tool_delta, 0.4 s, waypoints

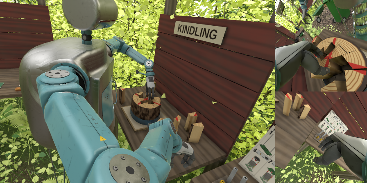R 200 509 395, 0 100 -2, 96 0 28, 39, tips 15 20 125, 21 74 126, 4 73 125. L 122 518 948, 2 100 0, -24 1 97, 52, tips 15 -13 125, 21 -80 126, 4 -79 126. Base. Camera 1487, 4 46 89, 100 -8 0

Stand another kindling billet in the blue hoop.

R500500500500500500501t500500500i500500500m500500500 L429441495498500458501t500499500i500499500m500499500 B500500500
